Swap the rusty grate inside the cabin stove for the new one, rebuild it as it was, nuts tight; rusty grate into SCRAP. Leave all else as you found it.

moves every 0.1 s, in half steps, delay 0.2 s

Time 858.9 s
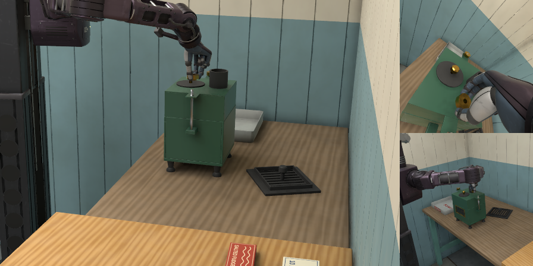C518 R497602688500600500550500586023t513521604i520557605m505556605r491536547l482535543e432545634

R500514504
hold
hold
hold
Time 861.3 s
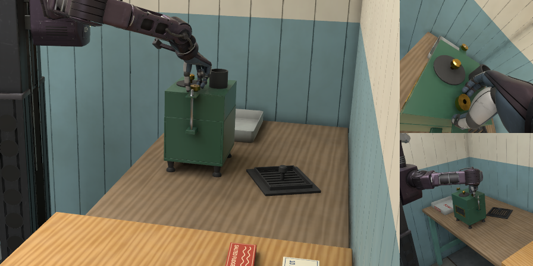C518 R498609690502600503560496580043t513510604i520565605m505566605r491535552l482533548e432548633

R500486502r500500502
Rl501500501
hold
Rr500499501
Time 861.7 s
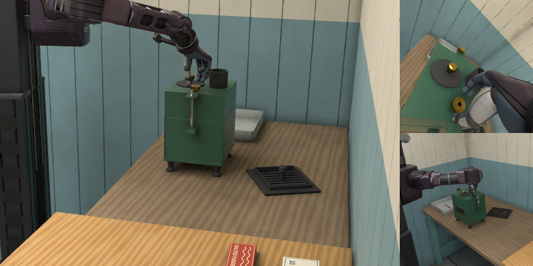C518 R498605690502600503560496580041t513513604i520565605m505566605r491535554l481533549e431547633

hold
R498488504
R498470504
R501450514500506500500
R508438531500516500500
R512444551500524500500e525462518
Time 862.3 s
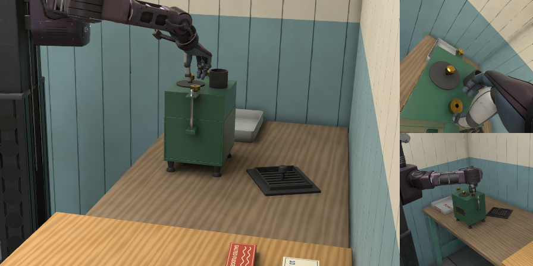C518 R498602690502600503560496580040t513513604i520565605m505566605r492534556l482533550e431546633

R515466565498530500500
R517486571498534502500
R517496573500536502500
R517500573502536502500
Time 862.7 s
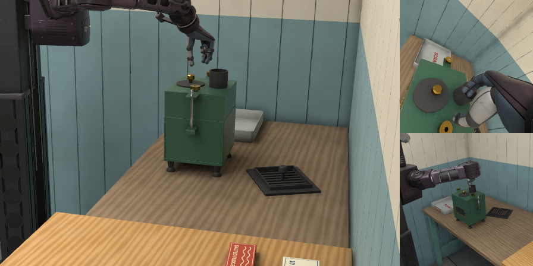C518 R501593700503600501573497568040t513513604i520565605m505566605r492534556l482533550e435539636

R517502575500536500500
R517506575500536500500
R516506577500536500500e563488569
R516510577500538502500e563490577
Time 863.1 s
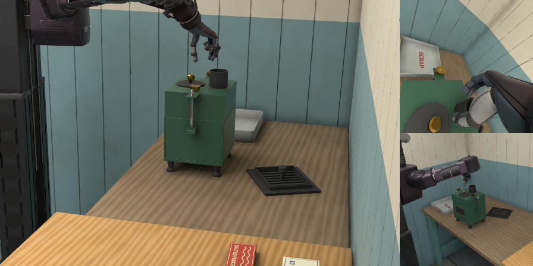C518 R504593715502600500588498548040t513513604i520565605m505566605r492534556l482533550e447535645

R518512580500538502500e562496585
R516514579500536502500e556502584
R515514573500532500500e548504584
R512518559500526500500e537508573
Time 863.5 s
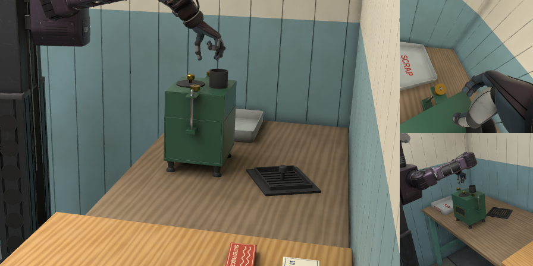C518 R508595730500600500597500524040t513513604i520565605m505566605r492534556l482533550e460534661

R507526537500516500500
R503524518500508500500
R500512506
hold
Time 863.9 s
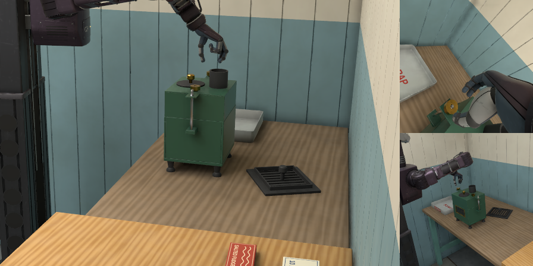C518 R511599740500600500600500509040t513513604i520565605m505566605r492534556l482533550e468535675

hold
hold
R498500502
R498510502
R496530502
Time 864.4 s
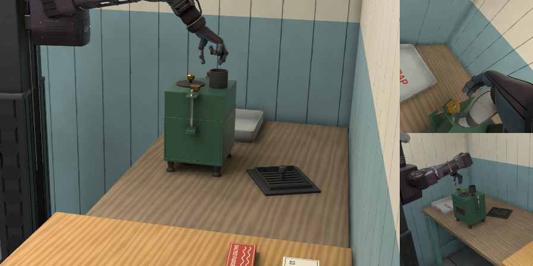C518 R511601741500600500600500508040t513513604i520565605m505566605r492534556l482533550e469536676

R496544502
R498546502
R500532502
R498516502
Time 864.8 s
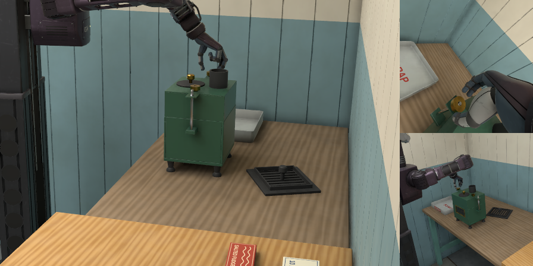C518 R511607741500600500600500508040t513513604i520565605m505566605r492534556l482533550e469540676

hold
hold
Rt500505500i500495500m500495500
hold
Rm500495500
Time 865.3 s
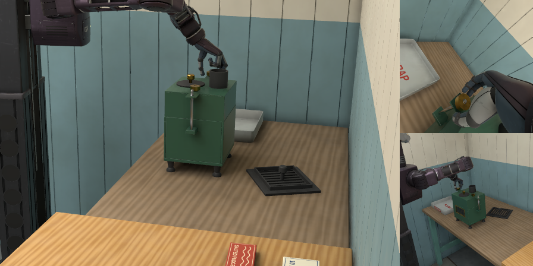C518 R511610741500600500600500508040t513513604i520565605m505566605r492534556l482533550e470543677

Rt500504500i500496500m500495500
Ri500496500m500495500
Rt500504500m500495500
Rt500504500i500496500m500499500
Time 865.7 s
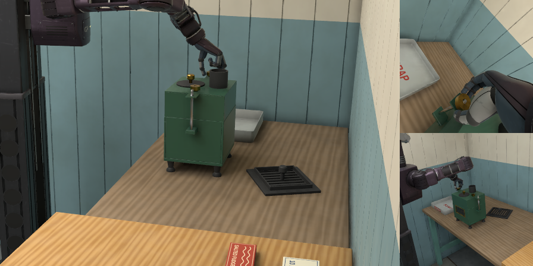C518 R511610741500600500600500508030t513518604i520560605m505560605r492534556l482533550e470543677

R498500504t500501500i499500500m500499499
Rt500506499i499498500m500496499r500500499
Rt500510498i499496499m500494498r500500497l500500498
hold
Rt501511498i500495499m500493498
Ri500495499r500500498l501500498
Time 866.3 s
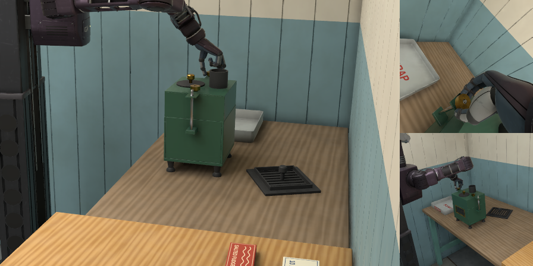C518 R511610741500600500600500508025t513520604i519557605m505557605r492534554l482533549e470543677

Rt501511497r500500498
Rr500500498l501500498
Rt501514496i499493498m499492497r500500498l500500498
Rt502522493i499489497m499488495r500500498
R498500502500498500500t503526490i498488496m499486494r500501498l500500498
R498498502500492500500i498487496r500501498
R498498502500480500500t503526491l500501499e495494488
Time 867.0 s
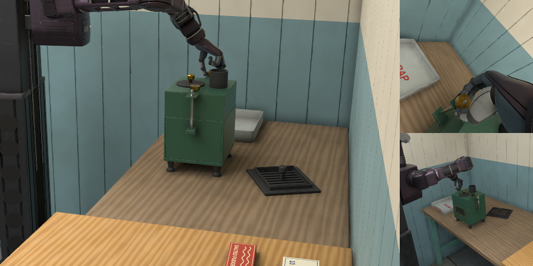C518 R511610741500600500600500508023t513521604i520556605m505556605r492533550l482533545e470543677

R498498502500452500500t502522493i499489497m500488496r500501499
R498500502500426500500t500518495i499491498m501490497l500501499e483486463
R498500502500410500500r500501499l500501499
R496500502500410500500t500520494
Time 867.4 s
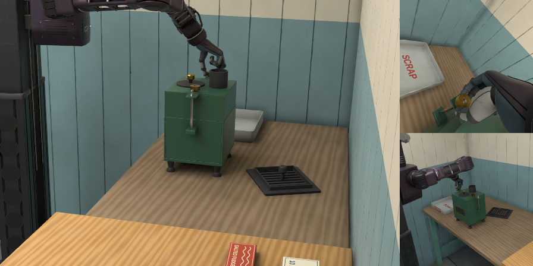C518 R511610741500600500595501531022t514521604i520556605m504556605r492535548l482534543e469542674

R496500502500418500500t501522493i498489497m499488495r499501499
R498500502500428500500t502525491i498487496m499486494e499512492
R500500504500430500500t502526491e501562484
R498500502500424500500
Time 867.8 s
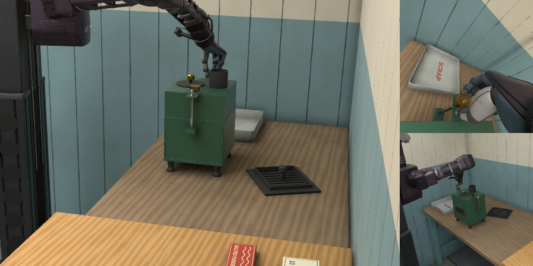C518 R511610741500600500566501575022t513522604i520557605m505556606r492536547l482535543e466538670

R498500502500422500500t501526490
R496500502500440500500
R496500502502462498500t500517495i499491498m500491497
Rt500504499i500498499m500498499
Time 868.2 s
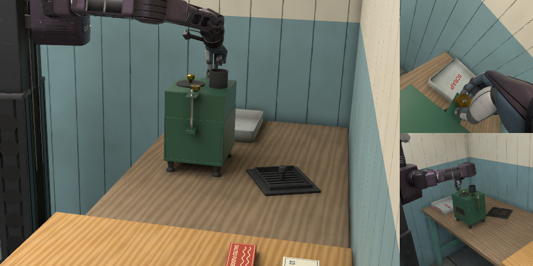C518 R511610741500600500516500599022t514522604i520556605m504555605r491536547l482535543e467551668

R498500502498504500500t500499500i500502500m500502500
R498500502498538500500t500497500i500504500m500503500
R498500502498564500500t500494500i500506500m500506500r500500501l500500501
R498498502500574500500t500491500i499509500m500509500r500499503l500499503e493432491
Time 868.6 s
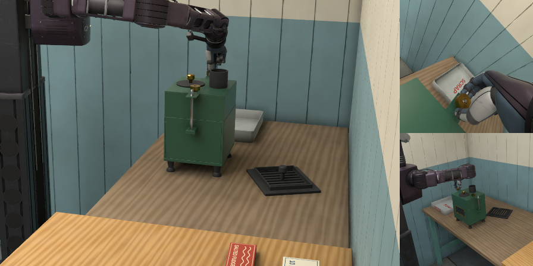C518 R511610741500600500510500600026t513520604i520558605m504557606r491536547l482535543e468554670

R498498504500572500500t499494500i500505500m501507500
R496498504500572500500i500502500m501503500r500499505l500499503e498456506
R496500504500576500500t499500500
R500498502500586500500t500501500l501498503
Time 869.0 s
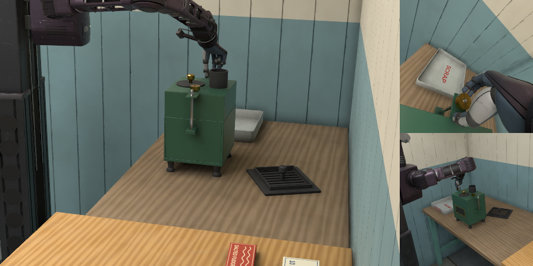C518 R511610741500600499556501583041t513512605i520566605m505566606r491535550l481534545e466542668

R502496502502590498500r500500502
R502496504502592498500l501499502
R500498504500580498500r500500502
R498500504500552498500l500500501
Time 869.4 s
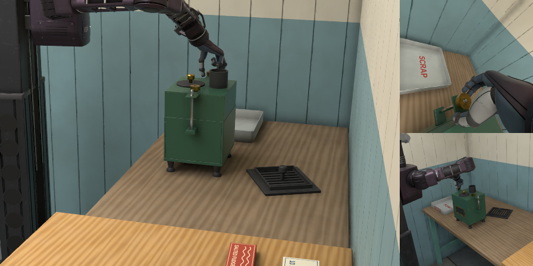C518 R511610741500600500592500538040t513513604i520566605m505566606r491534554l482532548e467543670

R498500502500522500500
R500498498500506500500
R504498498
R506496498
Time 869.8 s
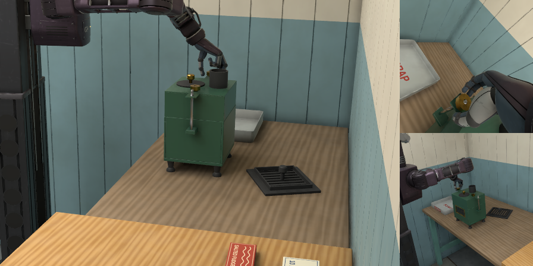C518 R511610741500600500600500508040t513513604i520566605m505566606r491534555l482532549e470545676

R504498498
R502498500
hold
hold
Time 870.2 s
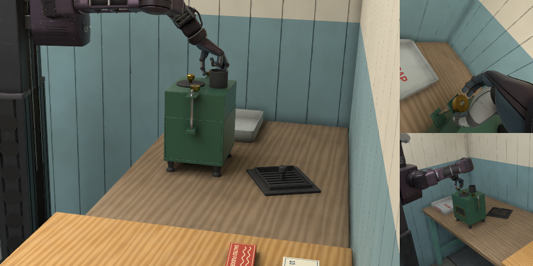C518 R512610740500600500600500507040t513513604i520566605m505566606r491534555l482532549e470545676

hold
hold
hold
R496498502
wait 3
R514500495
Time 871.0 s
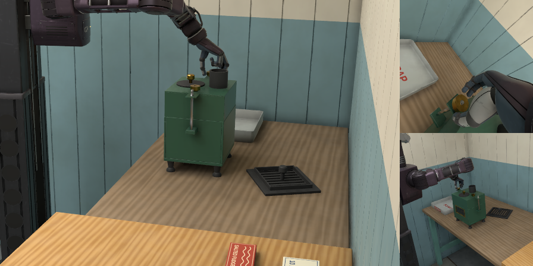C518 R512610740500600500600500508040t513513604i520566605m505566606r491534555l482532549e470545675

R529500490
R535498488
R534498494e502494506
R533498508t501509500
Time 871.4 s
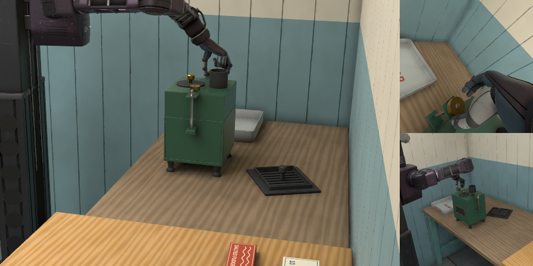C518 R515610738500600500600500508046t512507605i520566605m505566606r491534555l482532549e470545675

R526498522t503510500
R514498533t505510500
R499500538t507507500
R485500535t507503500
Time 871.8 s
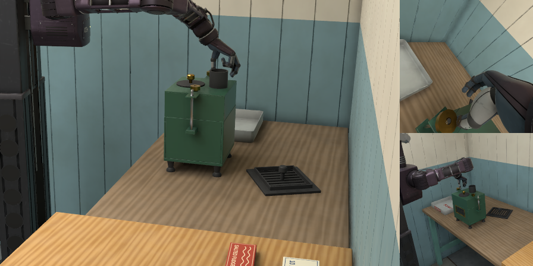C518 R521610739500600500600500508040t508513604i520566605m505566606r491534555l482532549e470545678

R474500526t507498501
R465500514t505495501
R464500499t503492501
R471500484t500491501
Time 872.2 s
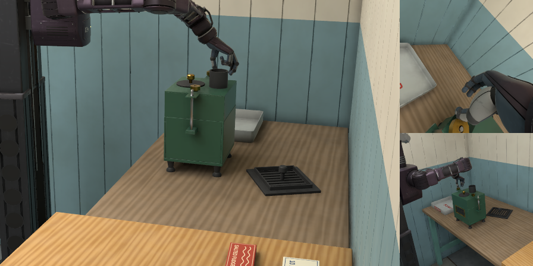C518 R519610745500600500600500508031t515522604i520566605m505566606r491534555l482532549e472545682

R482500473t496489501
R496500468t494490500
R508500467t491493500
R522500474t490499500e497492492
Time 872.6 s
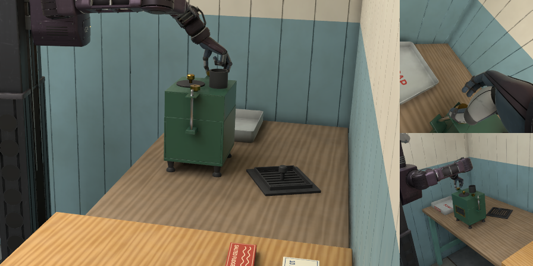C518 R515609743500600501600500508038t522515605i520566605m505566606r491534555l482532549e471545678

R531500488t489505500e500496500
R534500506t492510500e505498514
R529500520t496512500e508506523
R514498531t501511500e510502529
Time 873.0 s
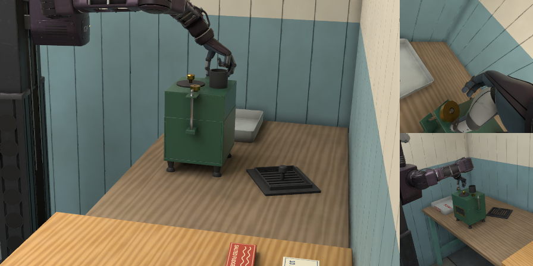C518 R518609738500600500600500507051t511502604i520566605m505566606r491534555l482532549e470544676

R499498536t505508500
R484498533t507504500
R474500526t509499500
R465500514t509495501
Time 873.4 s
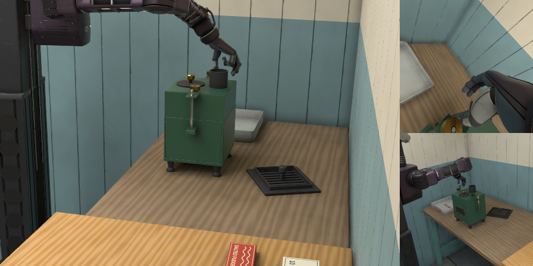C518 R522609742500600500600500508034t505519603i520566605m505566606r491534555l482532549e471545680

R464502499t507490502
R469502484t503486502
R478502472t499485502
R494502466t495486501
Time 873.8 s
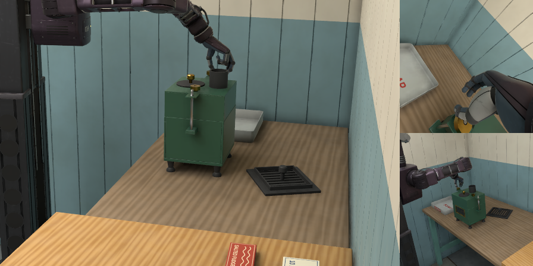C518 R516609745500600500600500508030t519523603i520566605m505566606r491534555l482532549e472545681

R508502467t492491500
R522500476t490497500
R531500488t490504500
R532498504t492508500
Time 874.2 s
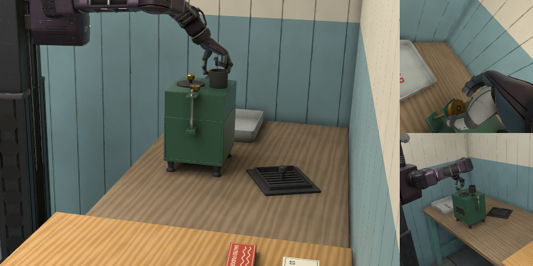C518 R515609740500600500600500508050t520504604i520566605m505566606r491534555l482532549e470545676

R527500520t496512500e508496525
R516498531t501513500
R503498536t506511501
R485498535t509508501
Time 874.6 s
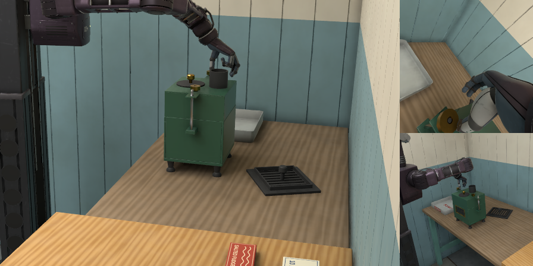C518 R521610739500600500600500508046t503507603i520566605m505566606r491534555l482532549e470545677

R472500528t511503501
R465500514t511497501
R464502499t508491501
R469502484t504488501
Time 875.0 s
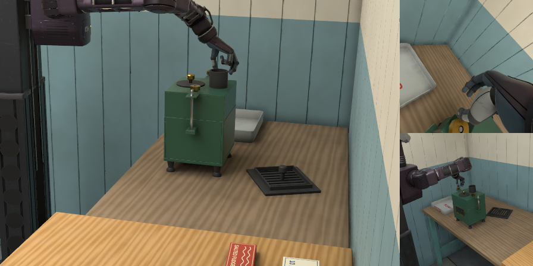C518 R519609745500600500600500508029t511524603i520566605m505566606r491534555l482532549e472545682

R478502472t499487501
R494502466t495488501
R508500467t492491501
R524500476
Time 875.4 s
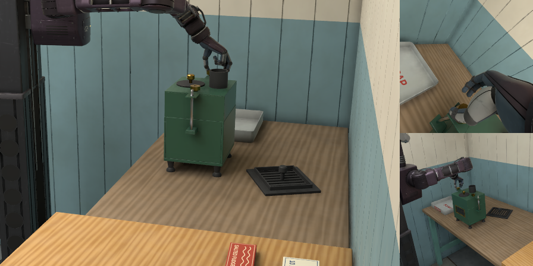C518 R514609742500600500600500508040t523514604i520566605m505566606r491534555l482532549e471545678

R531500486t490504500
R532500504t490510500e505498514
R529500518t494514500e508496525
R518498531t500515500
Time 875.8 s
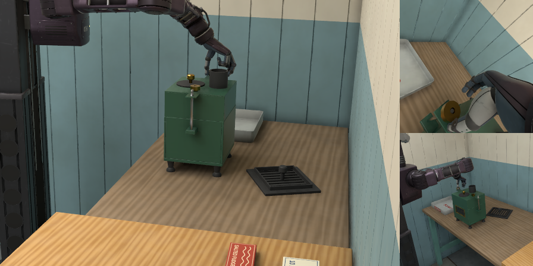C518 R518609738500600500600500507053t511500604i520566605m505566606r491534555l482532549e470545675

R503498536t505513500
R485500535t509509500
R472500528t510503501
R465500514t510497502
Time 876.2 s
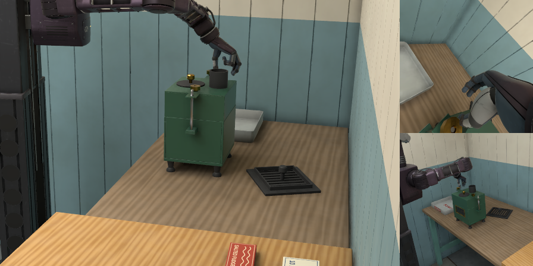C518 R522609742500600500600500508035t504518603i520566605m505566606r491534555l482532549e471545680

R464502499t507491502
R471502484t504488502
R476502474t499486502
R478502472t495487501
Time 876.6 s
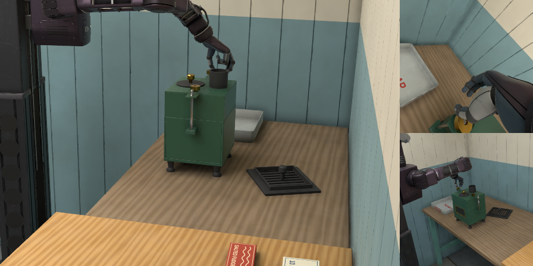C518 R517609745500600500600500508028t517525603i520566605m505566606r491534555l482532549e472544681

R478502478t492489500
R485500489t491495500
Rt495500500
Rt498504500
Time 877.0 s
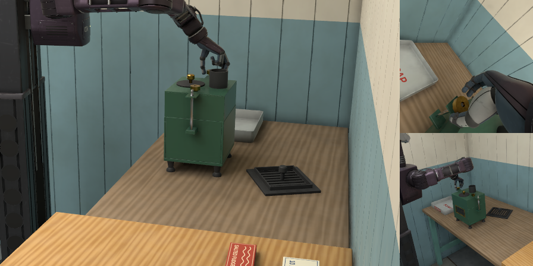C518 R512609740500600500600500507044t516509605i520566605m505566606r491534555l482532549e470544676

hold
Rt500504500
R506498496t500502500
R523494490e498492498
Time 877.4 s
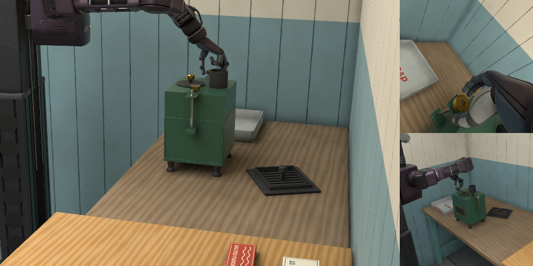C518 R512609740500600500600500508042t513511605i520566605m505566606r491534555l482532549e470544676

R533494488e498490498
R537494491
R534498502t501506500
R531498516t503509500
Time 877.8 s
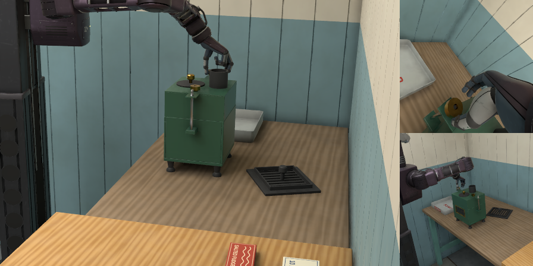C518 R515609738500600500600500508046t512508605i520566605m505566606r491534555l482532549e469543675

R520498528t504510500
R507498537t506509500
R491498537t507505500
R478498530t507500500
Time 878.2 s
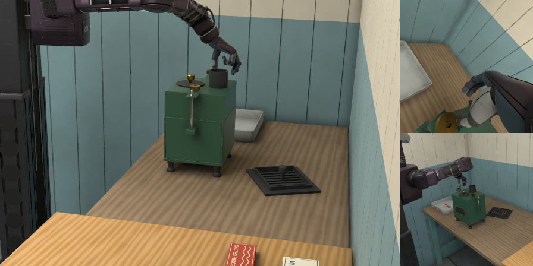C518 R522608740500600500600500508038t508515604i520566605m505566606r491534555l482532549e471544678

R471500518t504497500
R468500502t502495500
R465500489t500494500
R464500477t497492500
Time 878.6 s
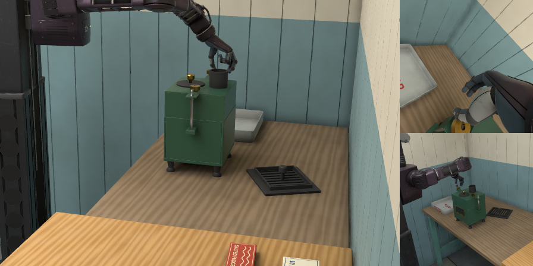C518 R518608745500600500600500508034t517520604i520566605m505566606r491534555l482532549e472544682

R468500474t495494501i500498500m500498500e490490473
R479502482t495498501
R490502497t496500501i500495500m500494500
R492504503t498500500i500495500m500494500
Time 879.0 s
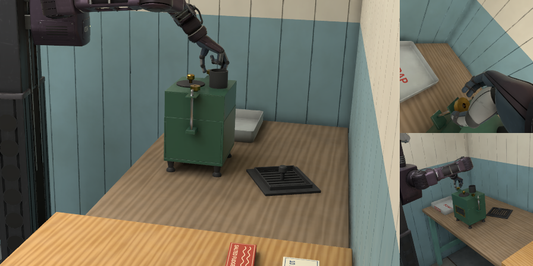C518 R512608741500600500600500507039t515513604i520565605m505565606r491534555l482532549e470543677

Ri500495500m500494500
Ri500495500m500494500
Ri500495500m500494500
Ri500495500m500499499
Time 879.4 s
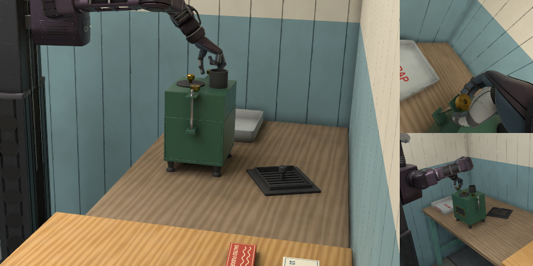C518 R511609741500600500600500507034t513513605i520560605m505559606r491534555l482532549e470543676

Rt500505499i499498499m500497498l501501500
Rt500512498i499496498m500495497r500500498l501501499
R496498504500494500500t501517497i499493498m500492497l501500498
R496498502500484500500t501515497i499492498m500491497r500500498l501500498
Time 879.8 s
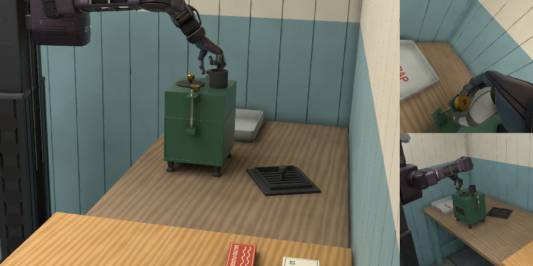C518 R511609741500600500600500507028t513516604i520557605m505556605r491534555l482533549e470543676

R496498502500462500500t501515497i499490498m499490497r500500498l500500498
R496498502500434500500m499489497r500500498l500500498
R496498502498414500500r500500498l500500498e482486465
R494498502500406502500i498490497r500500498
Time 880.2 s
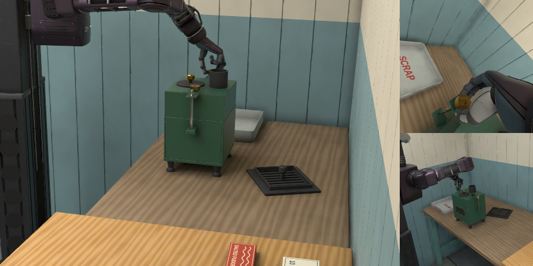C518 R511609741500600500597500526023t513520604i520556605m505555605r491534552l482533547e469543674

R496498502500408500500r500500498l500501498e491474489
R498496500502418500500
R498496500500426498500m500489495r500501498l500501498e502518498
R498496500500424500500
